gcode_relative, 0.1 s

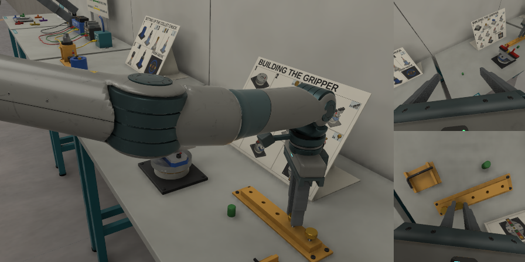R 725 -511 851, 0 0 -100, 49 87 0, 23. L 481 331 1194, 71 -24 -66, -36 -93 -4, 128. Base. Camera 229 -941 1353, 45 78 -43, 87 -50 0

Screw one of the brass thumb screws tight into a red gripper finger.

T1 G91 G1 X0.2 Y3.7 Z20.7 A0.0 B0.0 C1.0 S0.3
